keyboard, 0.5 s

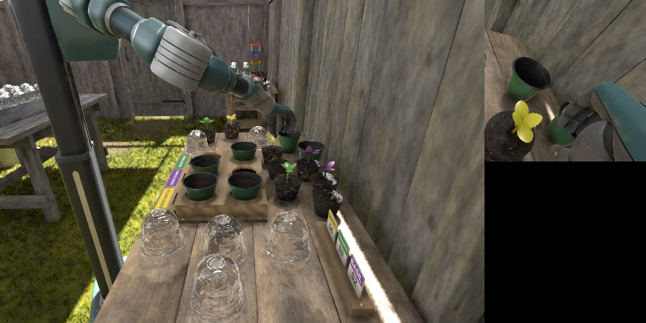R 130 323 935, 17 97 16, 72 -23 66, 23, tips 15 28 125, 21 66 125, 4 66 125, -12 67 122, -28 69 109. Base. Camera 470, 0 43 90, 100 1 0

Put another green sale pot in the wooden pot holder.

> d81 f30 w12 i1 e6 j1
